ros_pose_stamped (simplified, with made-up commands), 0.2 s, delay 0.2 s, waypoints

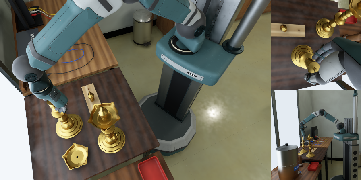R 605 -254 240, 21 -57 -80, -27 75 -61, 41, tips 15 19 125, 22 75 125, 4 75 126. Base. Camera 670 218 855, -43 -35 -83, -64 77 1
pose: {position: {x: 0.6049, y: -0.2541, z: 0.2402}, orientation: {x: -0.161, y: 0.934, z: -0.315, w: 0.058}}
gripper: {position: 0.0413}
thumb: {thumb_x: 0.0154, thumb_y: 0.0185, thumb_z: 0.1246}
index: {index_x: 0.0215, index_y: 0.0746, index_z: 0.1254}
middle: {middle_x: 0.0043, middle_y: 0.0750, middle_z: 0.1257}
base: {forward: 0.0000, left: 0.0000, turn_left: 0.000}

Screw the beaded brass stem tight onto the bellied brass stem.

pose: {position: {x: 0.6037, y: -0.2563, z: 0.2401}, orientation: {x: -0.440, y: 0.840, z: -0.282, w: 0.148}}
gripper: {position: 0.0340}
thumb: {thumb_x: 0.0147, thumb_y: 0.0191, thumb_z: 0.1240}
index: {index_x: 0.0205, index_y: 0.0696, index_z: 0.1244}
middle: {middle_x: 0.0043, middle_y: 0.0696, middle_z: 0.1255}
base: {forward: 0.0003, left: 0.0000, turn_left: -0.001}
